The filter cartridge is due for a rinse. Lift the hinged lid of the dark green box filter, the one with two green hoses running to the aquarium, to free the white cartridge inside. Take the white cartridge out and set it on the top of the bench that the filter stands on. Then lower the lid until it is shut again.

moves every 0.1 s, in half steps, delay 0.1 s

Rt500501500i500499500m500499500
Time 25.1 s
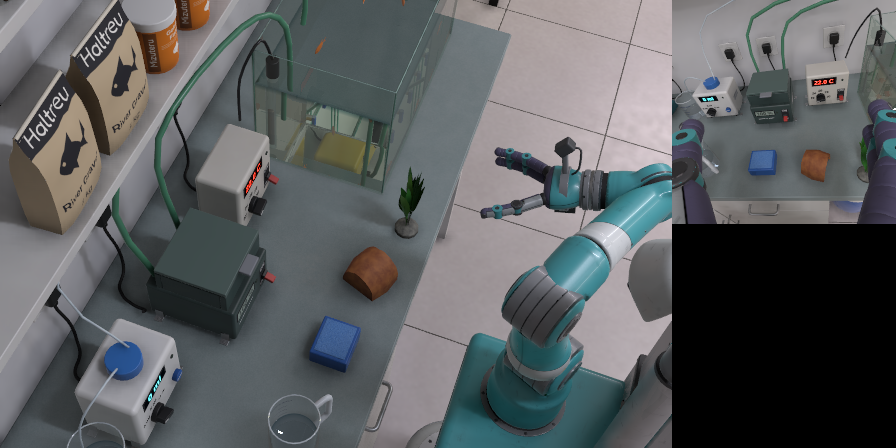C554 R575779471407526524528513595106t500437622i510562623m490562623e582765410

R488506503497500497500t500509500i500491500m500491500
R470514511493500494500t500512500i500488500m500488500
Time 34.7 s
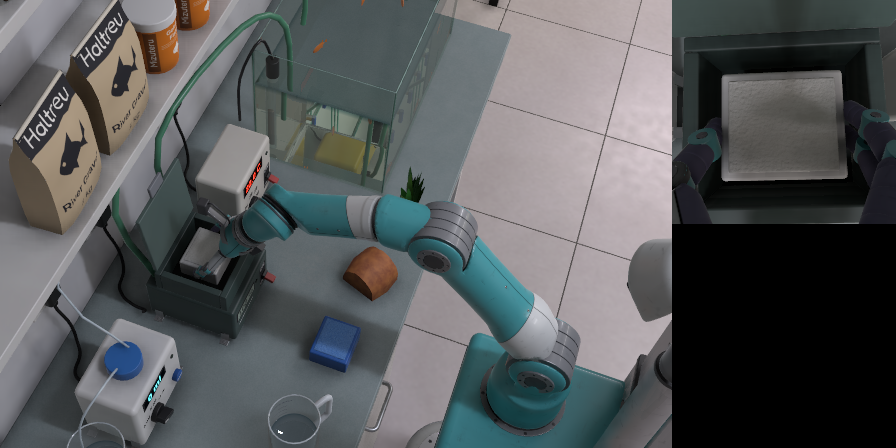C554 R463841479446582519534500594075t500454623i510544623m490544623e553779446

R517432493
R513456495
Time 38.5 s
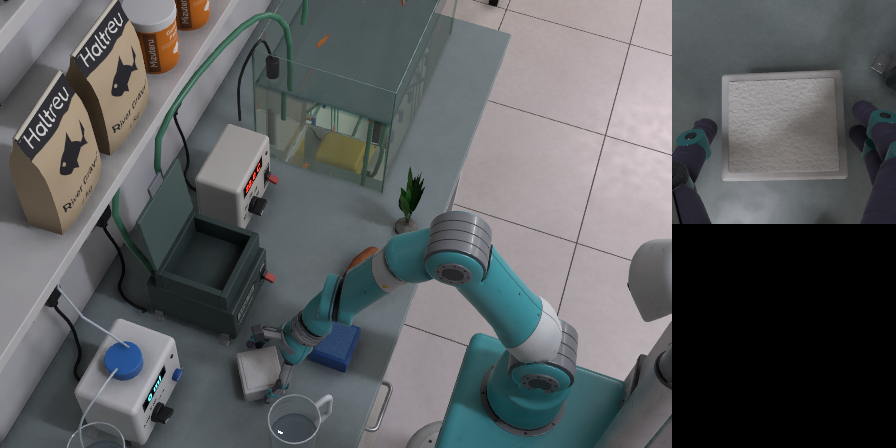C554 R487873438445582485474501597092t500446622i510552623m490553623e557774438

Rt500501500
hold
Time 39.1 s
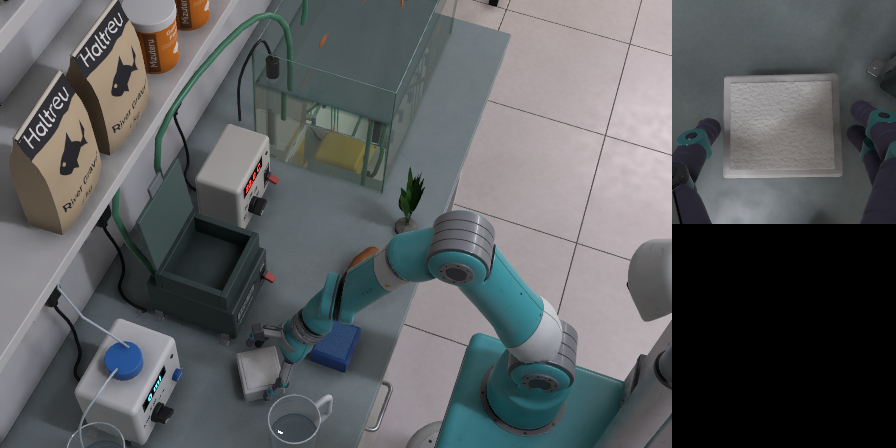C554 R487870438444582486472498596084t500451623i510549623m490549623e558773438

R505404502519488503500t500507500i500489500m500489500
R496398512523484503500t500504500i500495500m500495500
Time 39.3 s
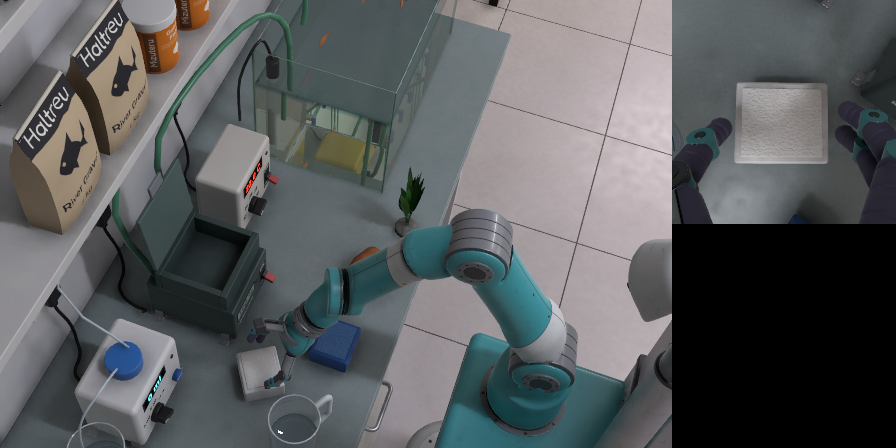C554 R488861438444582488469492595070t500457623i510541623m490541623e564770436

R489402524526484504500t500504500i500495500m500495500
R476416536528482505500t500501500i500499500m500499500
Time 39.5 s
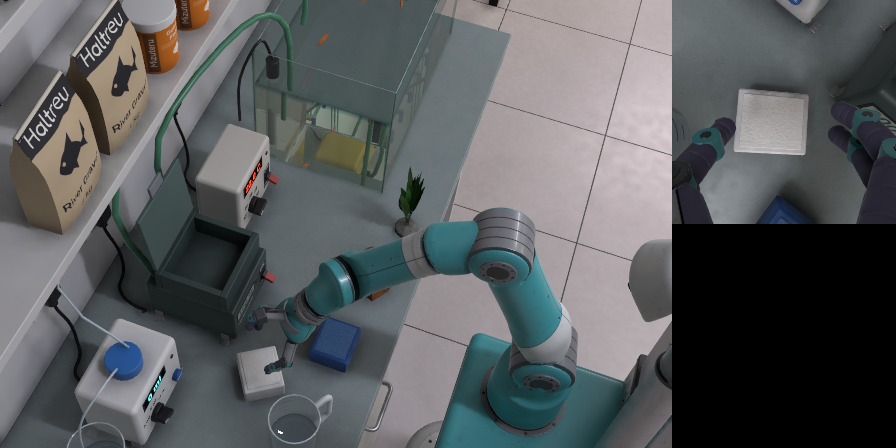C554 R487850440443582492464483592064t500459623i510538623m490537623e571766435

R468428544531480507500t500505500i500492500m500491500
R462438549531480507500t500500499i500498500m500498500
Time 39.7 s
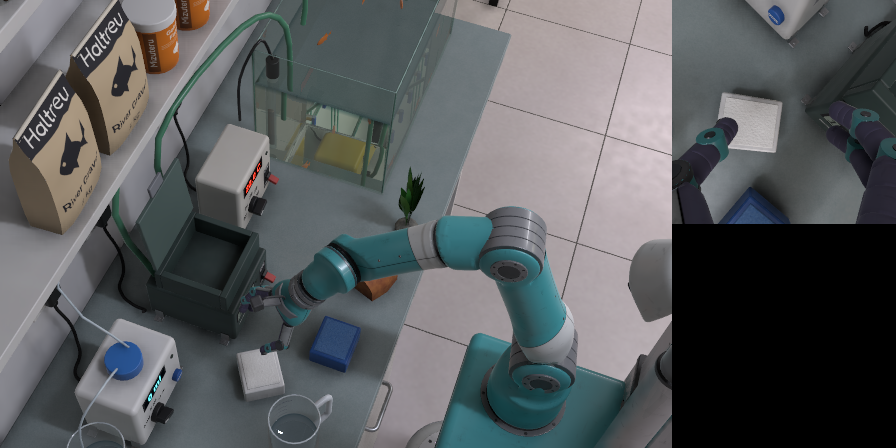C554 R484842444442581497458473587061t500460623i510536623m490536623e574765434

R461444551531482507500t500503500
R459446552531482507500t500502500
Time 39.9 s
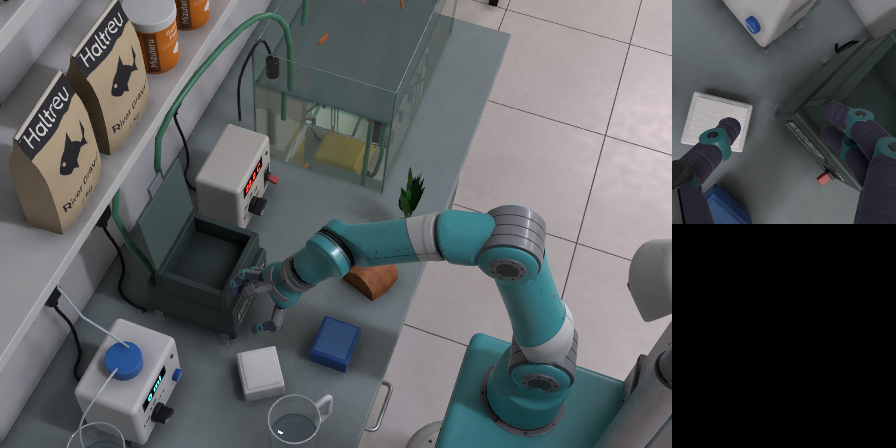C554 R480835449440580502453463580056t500462622i510533623m490533623e574765435

R459446552531480507500m500502500
R459446552532480508500m500501500
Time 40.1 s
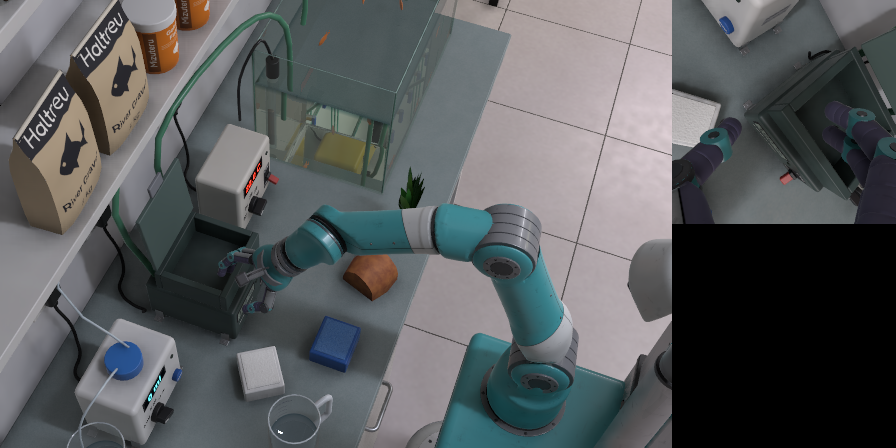C554 R476829455438578506448453572056t500464622i510534623m490534623e573766436

R459446552532482508500
R461446551531482507500
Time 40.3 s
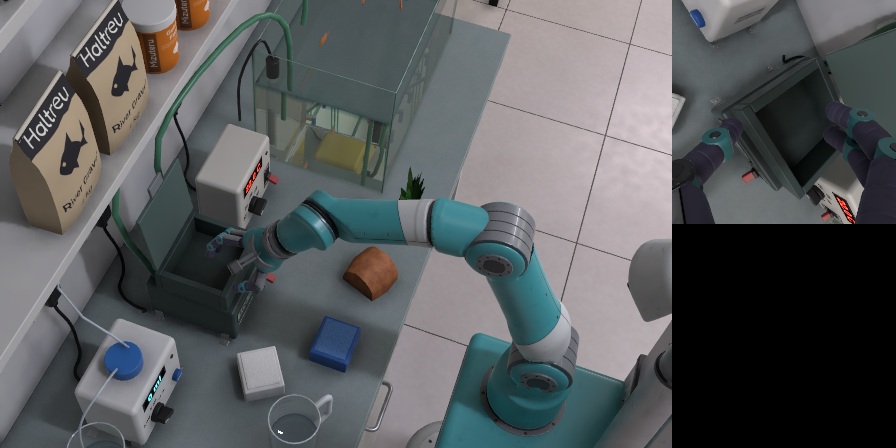C554 R471823461435575510445444562056t500464622i510534623m490534623e571767437

R461446551531482507500
R458446550530480509500
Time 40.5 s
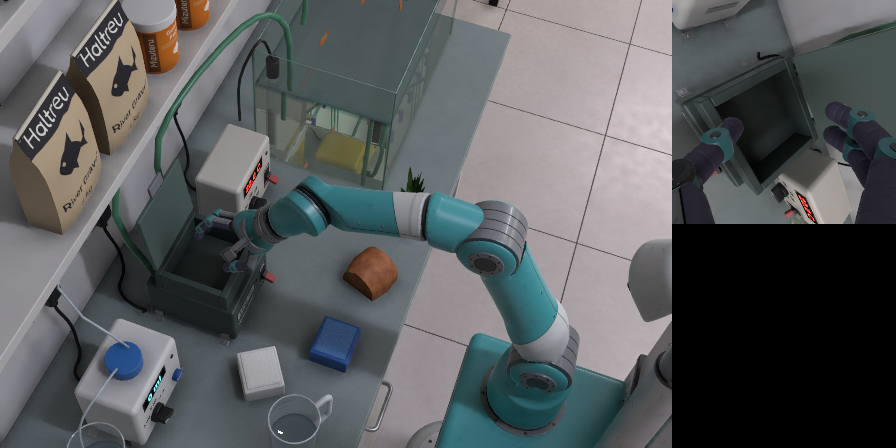C554 R467818466433573514442437551056t500464622i510534623m490534623e568768439

R458446550529480507500
R454448552531482507500
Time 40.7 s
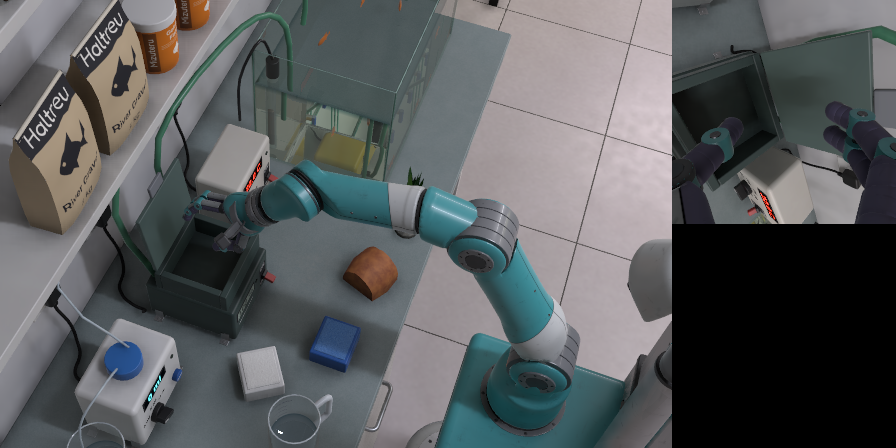C554 R463812472430569517441430540056t500464622i510534623m490534623e566769440

R451450553529482507500
R438466550522486506500
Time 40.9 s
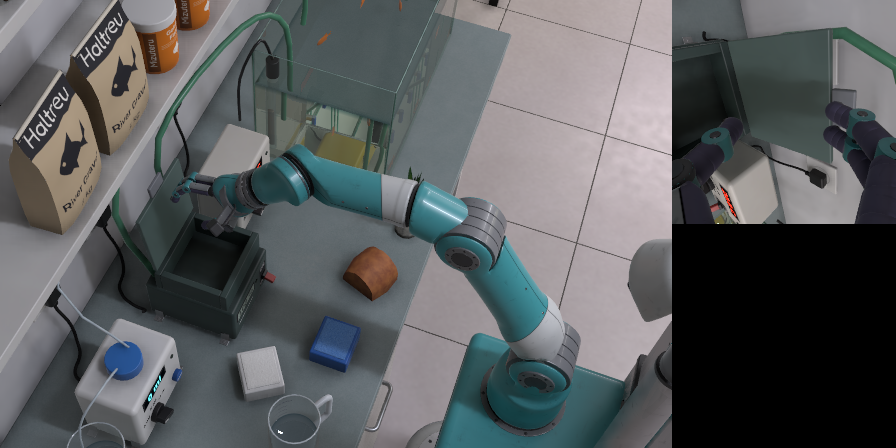C554 R458806477427566520440425528056t500464622i510534623m490534623e562772443

R432488544515490505500
R443518530
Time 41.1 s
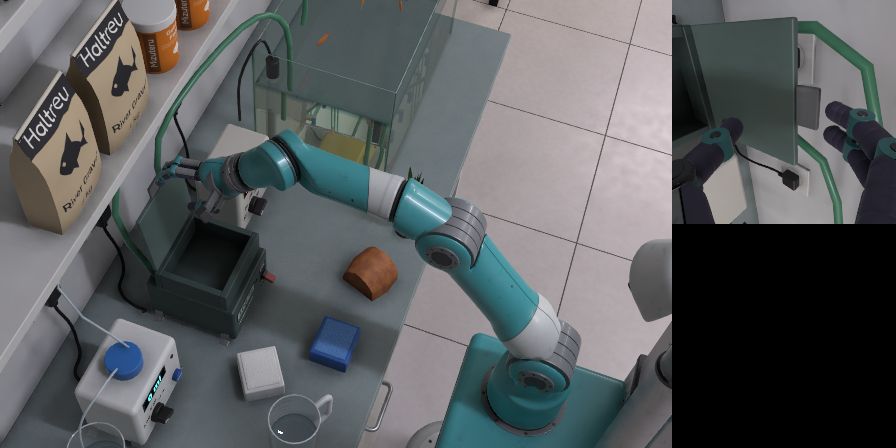C554 R451803482425563520440423519056t500464622i510534623m490534623e556777446

R463536515503500503500
R483536505
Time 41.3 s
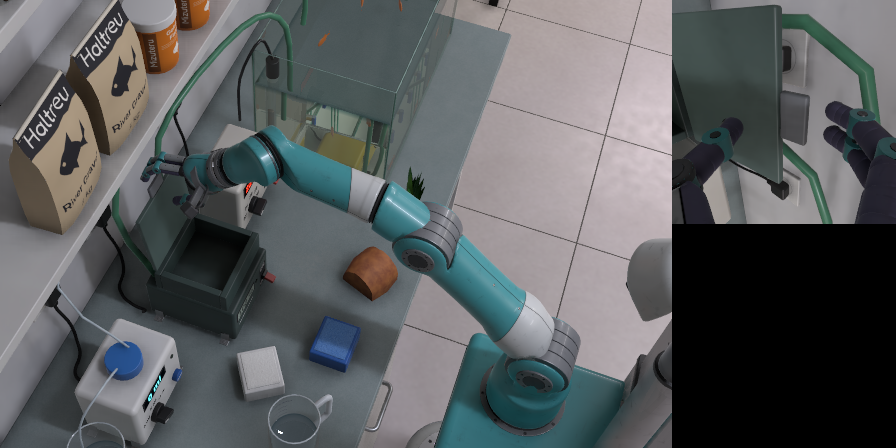C554 R446806485425563521440422517056t500464622i510534623m490534623e549785449

R496530500501500502500
R502516499
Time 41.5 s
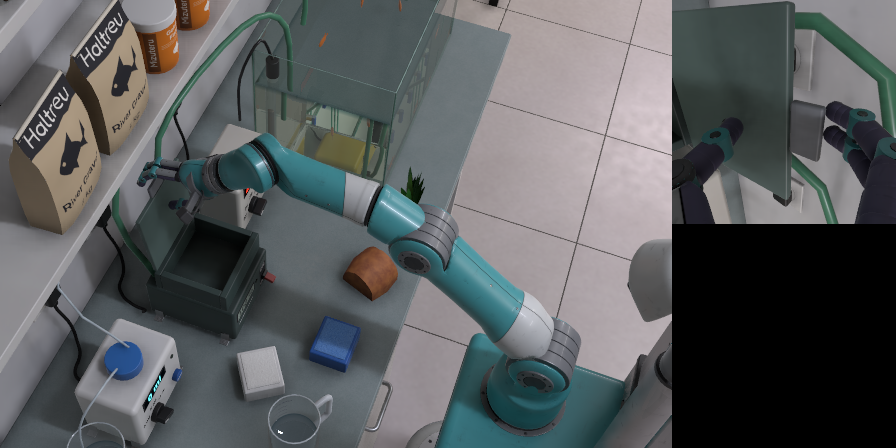C554 R444810485425562521440422517056t500464622i510534623m490534623e547786450

hold
R500500500
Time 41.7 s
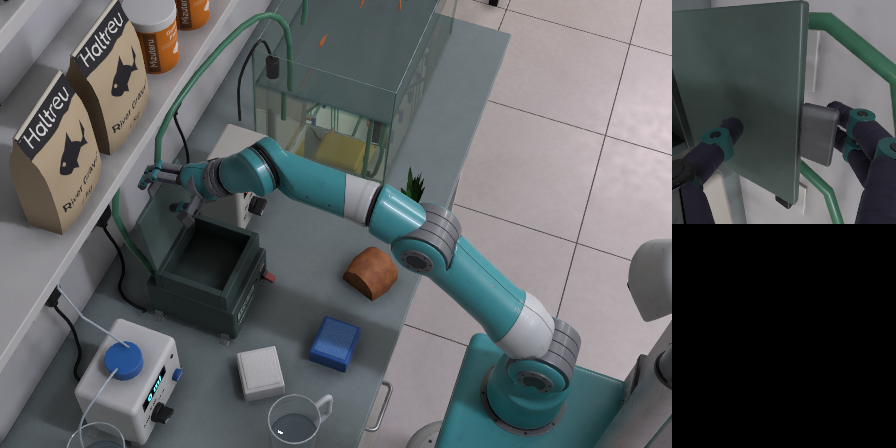C554 R445811485424562521441421517056t500464622i510534623m490534623e548785449

hold
hold
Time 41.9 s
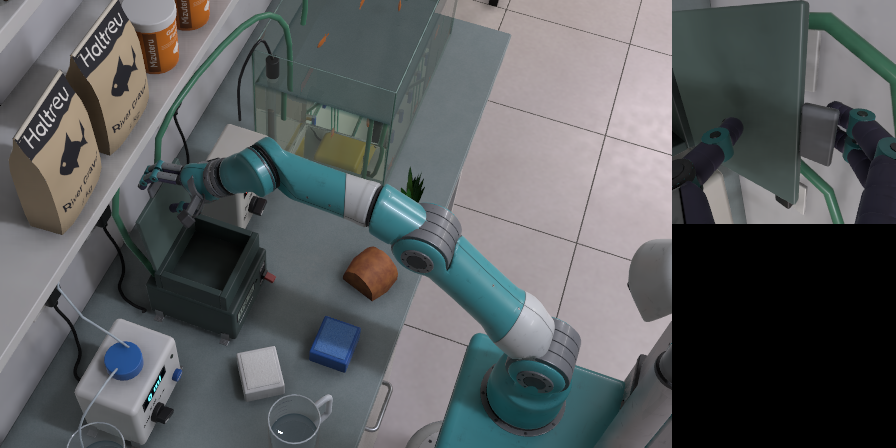C554 R445811485424562521441421517056t500464622i510534623m490534623e548785449

R512498497499498498500t500504500i500496500m500496500
R527498491498498496500t500512500i500488500m500488500
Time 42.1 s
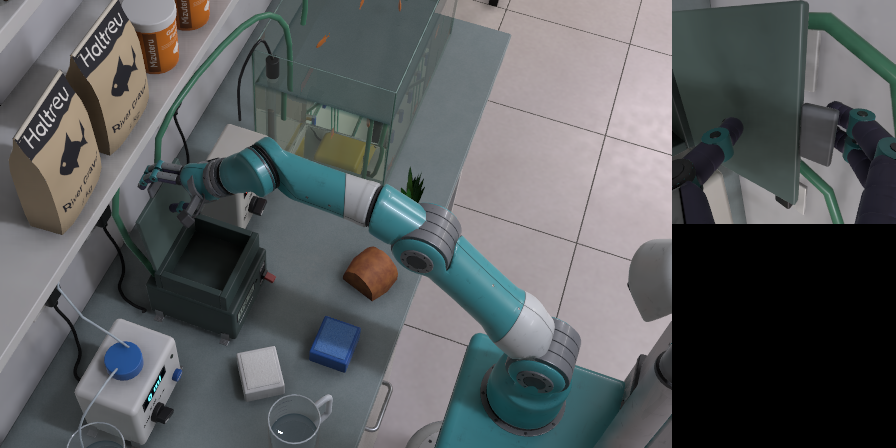C554 R445811485424562521440421516055t500464622i510534623m490534623e548785449

R545496483499496492500t500503500i500498500m500498500
R559500480497494488500t500514497i500488498m500489498
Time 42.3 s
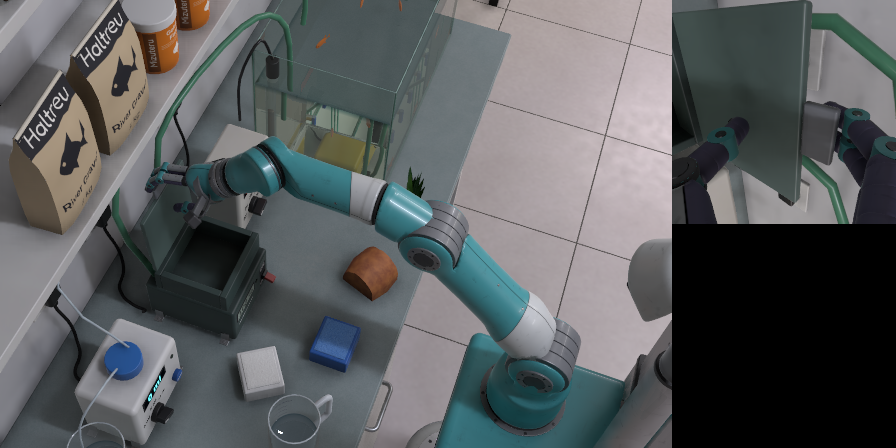C554 R448811484425563520439422516043t500471623i510529624m490528623e550783449

R568508476496492486500t500526491i500479494m500479494
R573518473496492486500t500533485i500472491m500473491
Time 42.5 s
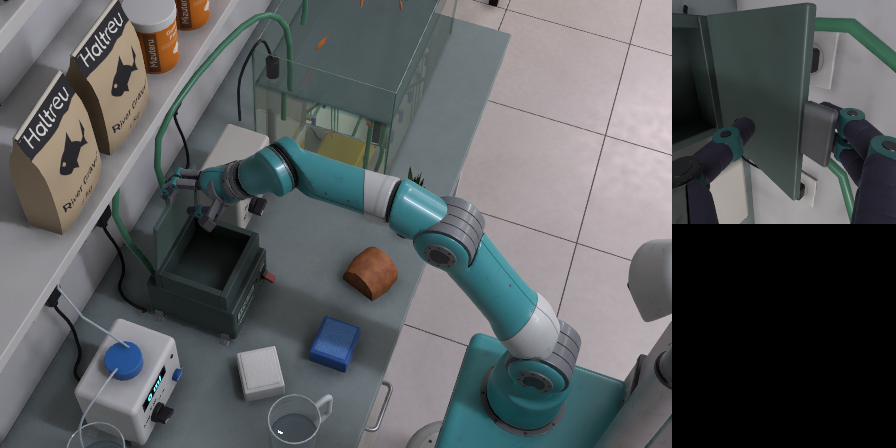C554 R455811482427567517435425515034t500476621i510525623m490525622e555778447

R574532475496492486500t500523489i500479493m500479493
R569544478496492486500t500482507i500511504m500512505
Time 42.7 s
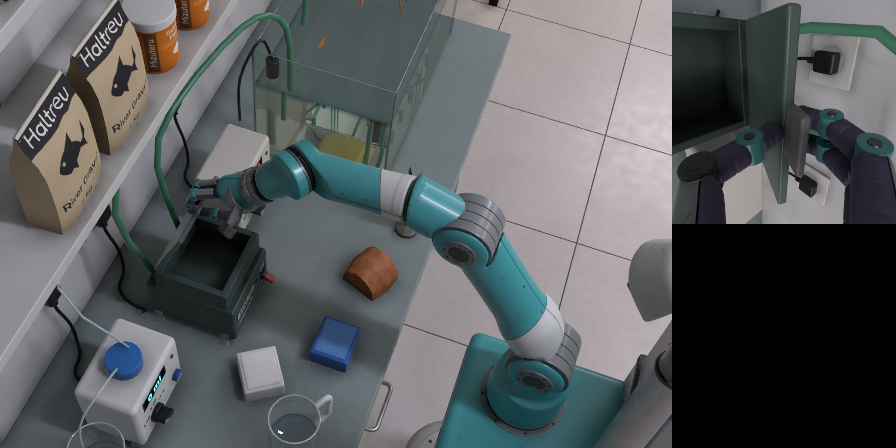C554 R463814479430570515431429514003t500493615i510512619m490510618e562773445

R561554481497492488500t500478508i500514505m500517506
R551564483498494490500t500476507i500516504m500518505
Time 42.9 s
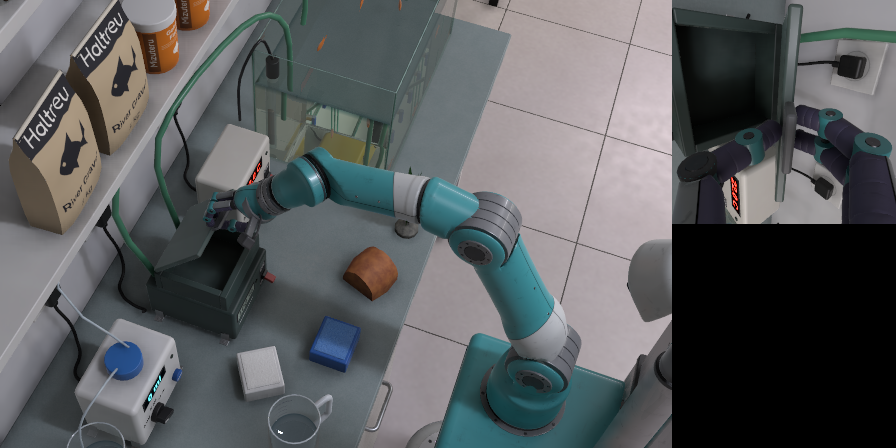C554 R470819476433573512428432513013t500487619i510515621m490514621e567770444

R538570486498494490500t500492502i500506501m500507501
R527568491499494492500t500501499i500500499m500500499
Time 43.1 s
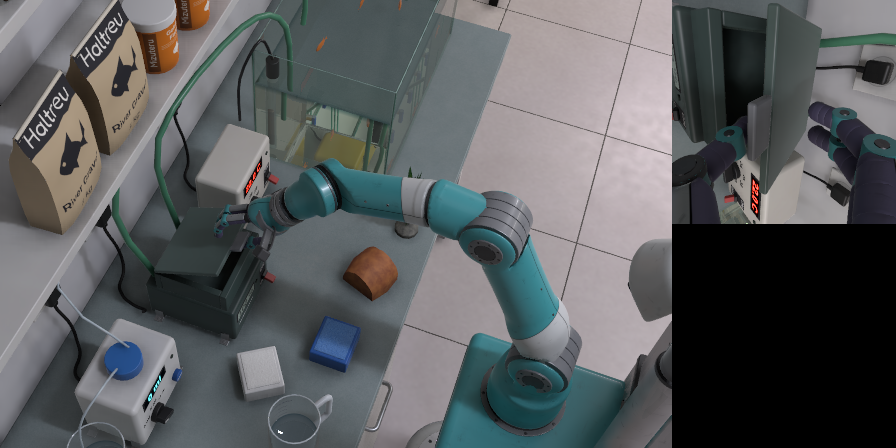C554 R475826475435575510426434512039t500472623i510525624m490525624e570768443

R516560496500494494500t500505499
R506552500500494494500
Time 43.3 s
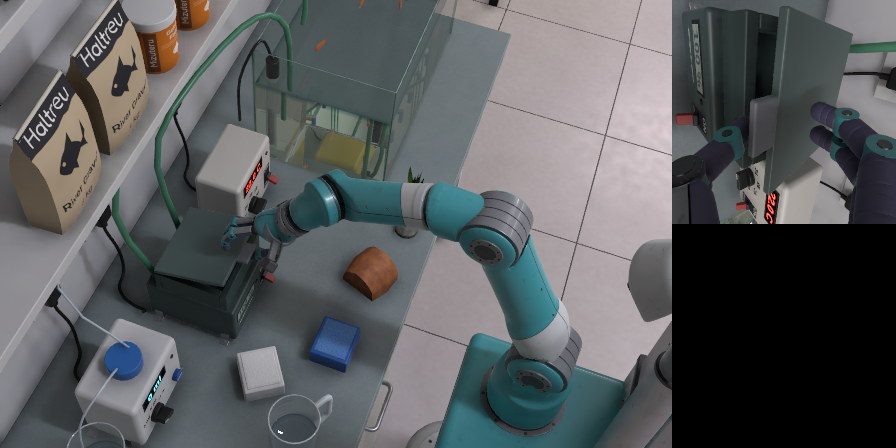C554 R477833474437577508424436510036t500473623i510524623m490524623e570768443

R500544500i500499500m500499500
R498538501499498498500
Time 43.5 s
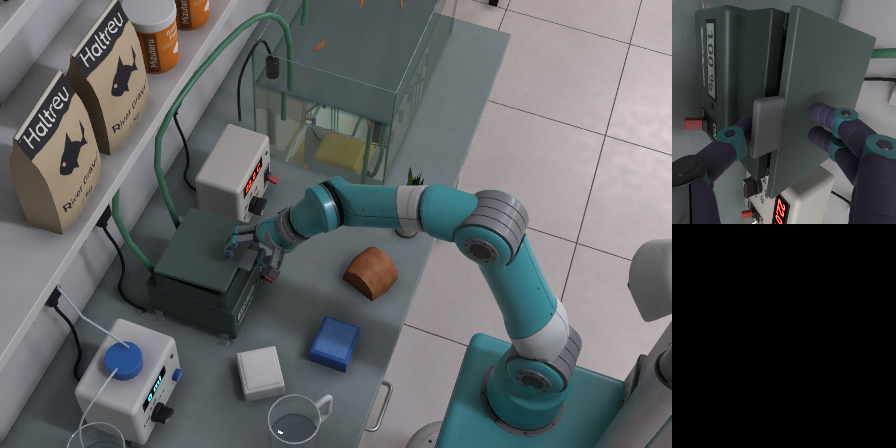C554 R478838474438578507422438509034t500475623i510523623m490523623e569769444

R500532500499498498500
R500530500
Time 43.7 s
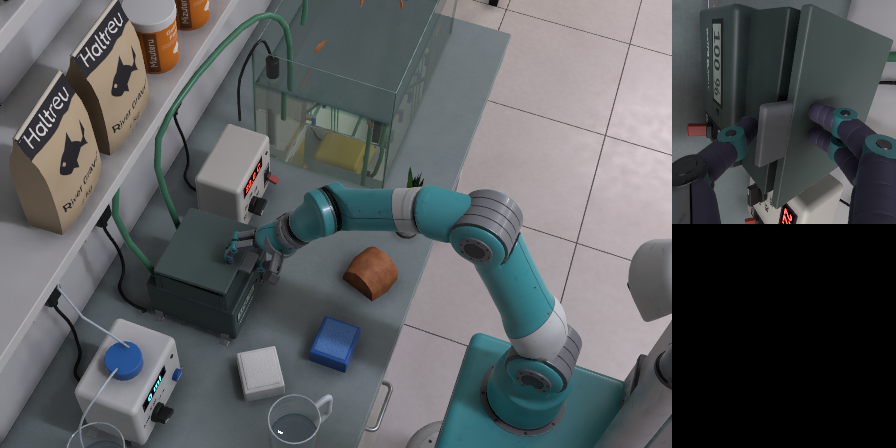C554 R478842474438578506422438508033t500476623i510523623m490523623e567770444

R498528501
R496528500i500496500m500496500
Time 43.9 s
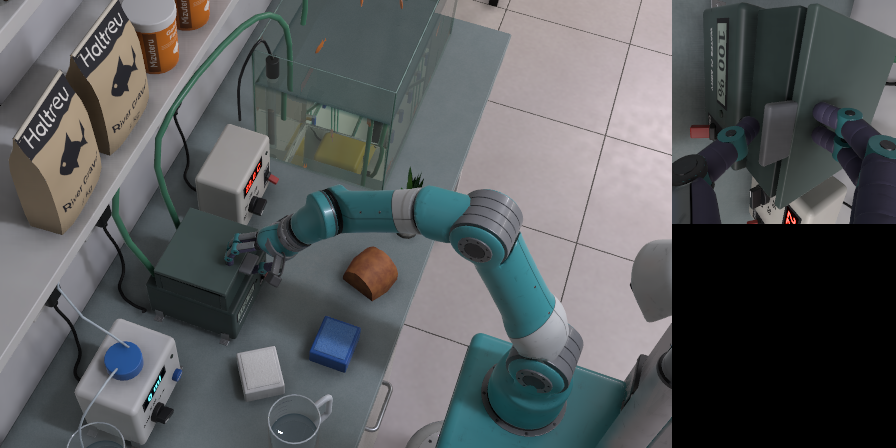C554 R478844474438578506422437508036t500476623i510526623m490526623e566770445

R496524500i500495500
Ri500493500m500493500
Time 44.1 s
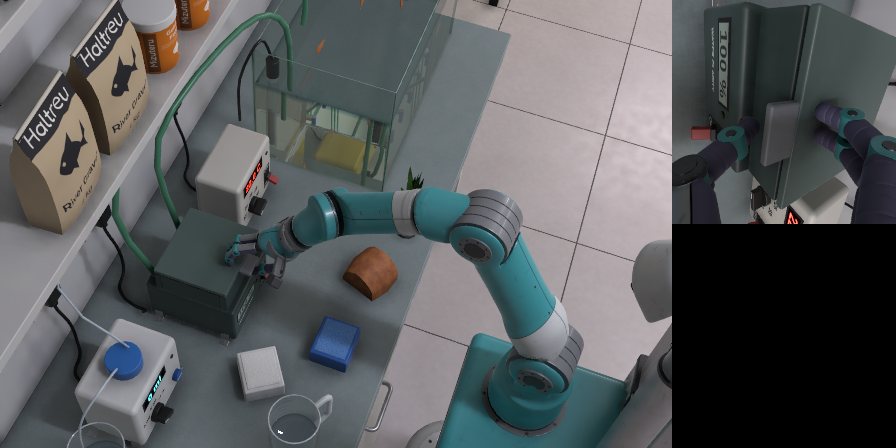C554 R478844474437577507423437508038t500476623i510528623m490528623e566770445

Ri500492500m500492500
Ri500490500m500490500
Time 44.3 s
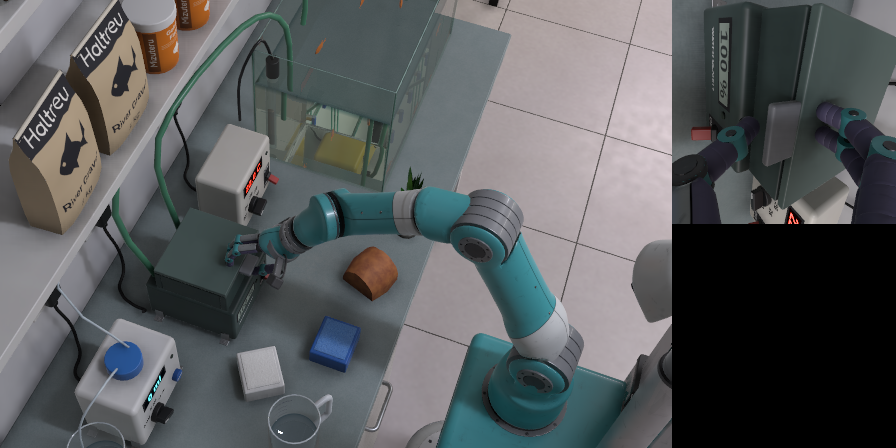C554 R479844474437577507423436508038t500476623i510528623m490528623e566770445

R494520500t500494500i500496500m500496500
R494512500t500486499i500506500m500506500
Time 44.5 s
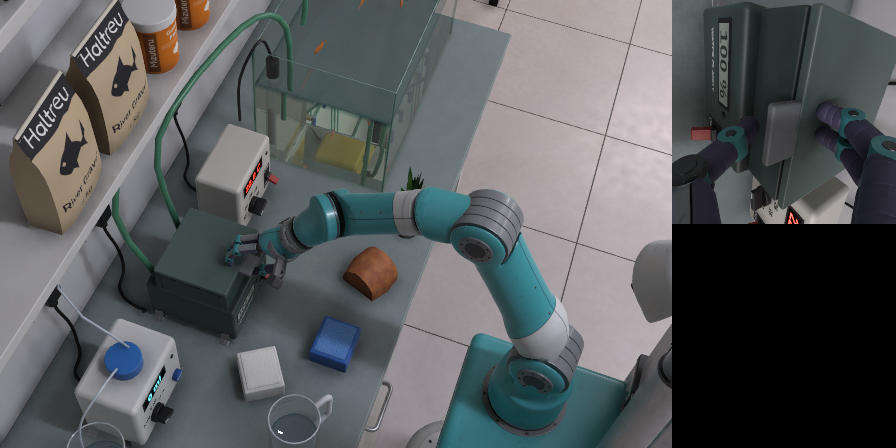C554 R479844474437577507423436508038t500476623i510528623m490528623e566770445

R497504499t500480499i500516500m500516500
R512492497t500484500i500518500m500518500
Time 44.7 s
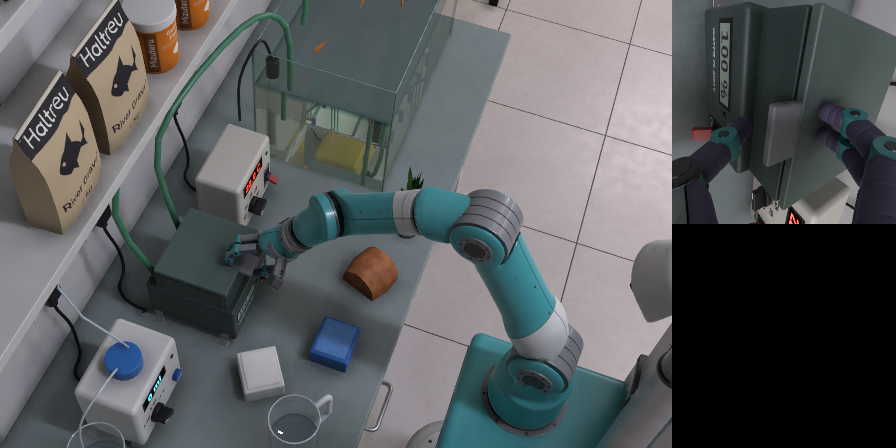C554 R478844474437578506423437508049t500467622i510531623m490531623e566770445

R534474492i500515499m500515499
R554458488t500496500i500506499m500505499
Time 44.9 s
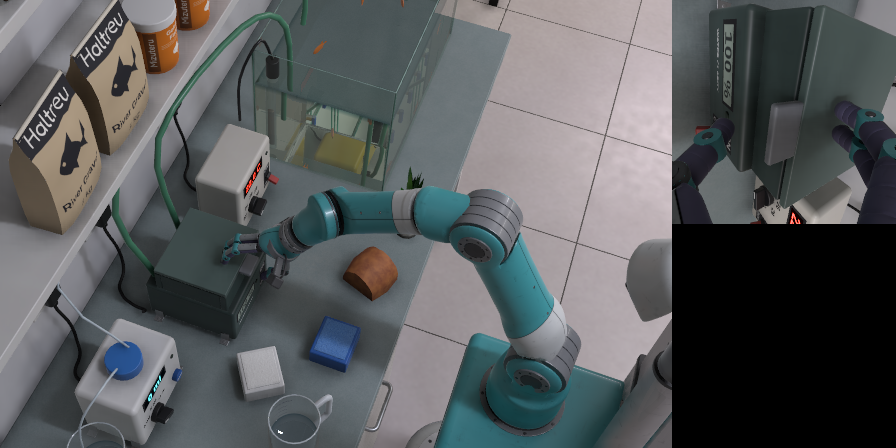C554 R480843473438579506422438508072t500457622i510543624m490543624e567770445

R564450486i500500499
R567438485i500498500m500498500
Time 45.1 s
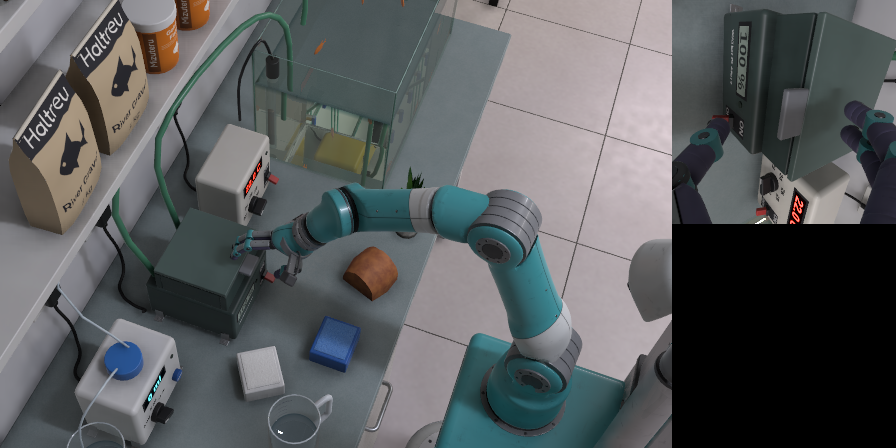C554 R486838472438579506422438508077t500455622i510547623m490546623e573767442

R565430484
R553440486
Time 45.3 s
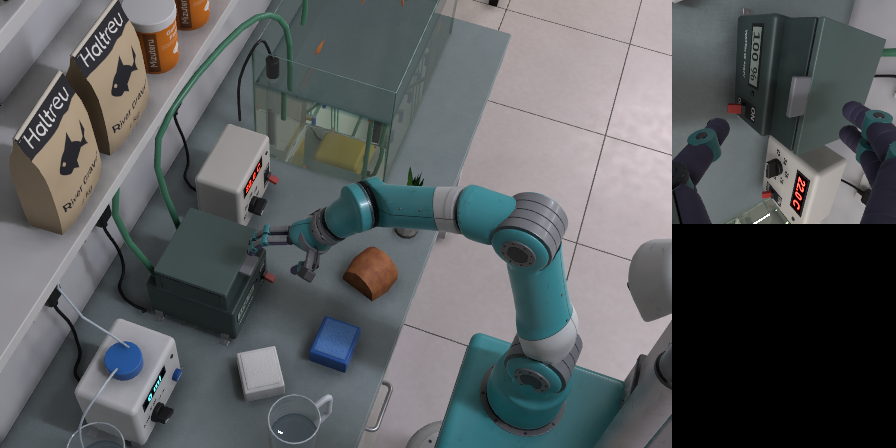C554 R493831470438578506422438508076t500455622i510545623m490545623e580763439

R537456491
R519476494
